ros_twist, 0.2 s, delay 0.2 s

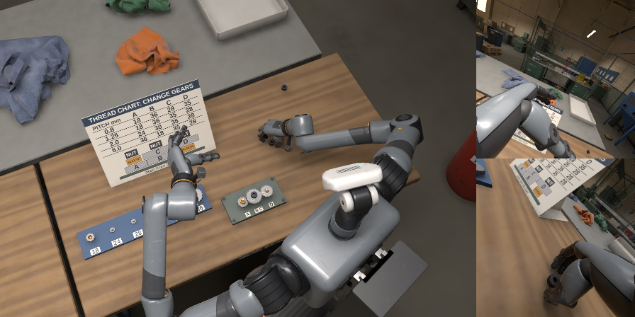R 522 -278 876, 0 0 -100, 97 24 0, 40, tips 17 19 124, 26 75 125, 6 75 124, -13 40 66. L 484 84 1363, 15 -88 -45, -99 -15 -5, 96, tips 17 13 122, 29 -106 123, 6 -107 125, -18 -107 121. Base. Camera -66 464 2581, 32 -31 -89, -69 -73 0

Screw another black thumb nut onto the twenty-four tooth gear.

right_twist: {linear: {x: -0.001, y: -0.003, z: 0.002}, angular: {x: 0.00, y: 0.00, z: 0.00}}
right_gripper: {position: 0.026}
right_thumb: {thumb_x: 0.000, thumb_y: 0.011, thumb_z: 0.000}
right_index: {index_x: -0.006, index_y: -0.013, index_z: 0.001}
right_middle: {middle_x: 0.000, middle_y: -0.017, middle_z: 0.000}
right_ring: {ring_x: 0.000, ring_y: 0.000, ring_z: 0.000}
left_twist: {linear: {x: 0.000, y: 0.000, z: 0.000}, angular: {x: 0.00, y: 0.00, z: 0.00}}
left_gripper: {position: 0.096}
left_thumb: {thumb_x: 0.000, thumb_y: 0.000, thumb_z: 0.000}
left_index: {index_x: 0.000, index_y: 0.000, index_z: 0.000}
left_middle: {middle_x: 0.000, middle_y: 0.000, middle_z: 0.000}
left_ring: {ring_x: 0.000, ring_y: 0.000, ring_z: 0.000}
cmd_vel: {linear: {x: 0.000, y: 0.000}, angular: {z: 0.00}}
